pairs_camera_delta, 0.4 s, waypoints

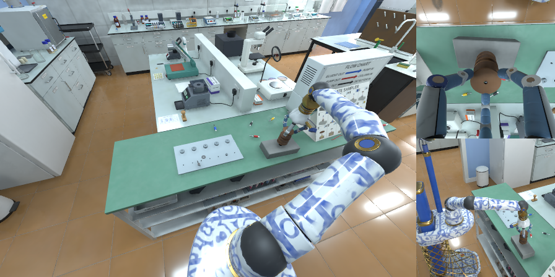R 427 -44 801, -3 56 83, -97 -22 11, 51, tips 0 -33 146, 29 16 146, -30 17 146. Base. Camera 732, 0 -67 -74

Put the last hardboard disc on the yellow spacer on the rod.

position x=+0 y=+10 z=+9 grip=-15 thumb thumb_x=+0 thumb_y=+10 thumb_z=-3 index index_x=-14 index_y=-7 index_z=-5 middle middle_x=+15 middle_y=-8 middle_z=-5 | base forward=+0 left=+0 turn_left=+0.0
